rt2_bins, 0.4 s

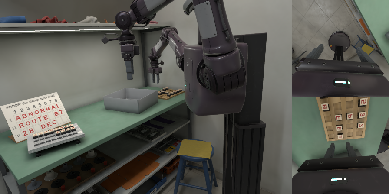R 231 -796 137, 0 0 -100, -71 71 0, 38. L 375 8 344, 0 0 -100, 0 -100 0, 110. Base. Camera 314 816 469, 1 -96 -27, -100 2 -8

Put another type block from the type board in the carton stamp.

0 131 129 70 128 128 130 168 128 127 128 128 128 128 0 128 128 128
